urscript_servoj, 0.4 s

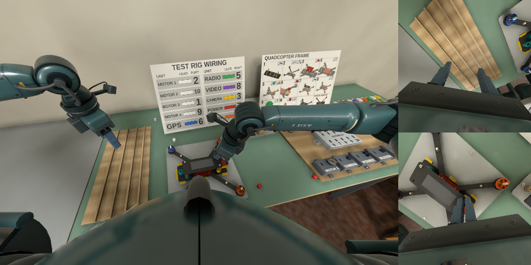R joints 84 40 -96 123 -105 70 -158, 372 -68 65, 12 23 -97, 90 -45 0, 5. L joints 118 67 -117 122 -82 84 16, 376 286 149, 1 0 -100, -58 -81 -1, 62. Torso joints 373. Base. Head 0 48. Camera 108 0 479, 67 0 -74, 0 -100 0
servoj([1.4622, 0.6943, -1.6749, 2.1552, -1.8357, 1.2259, -2.7559]) # right
rq_move(242) # right
servoj([2.0678, 1.1732, -2.0406, 2.1307, -1.4276, 1.4647, 0.2813]) # left
rq_move(112) # left
set_torso([0.373])
set_base([0.000, 0.000, 0.0000])
set_head([0.0009, 0.8366])

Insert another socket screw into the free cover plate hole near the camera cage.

servoj([1.4623, 0.6942, -1.6745, 2.1527, -1.8347, 1.2256, -2.7584]) # right
rq_move(208) # right
set_base([0.000, 0.000, -0.0003])
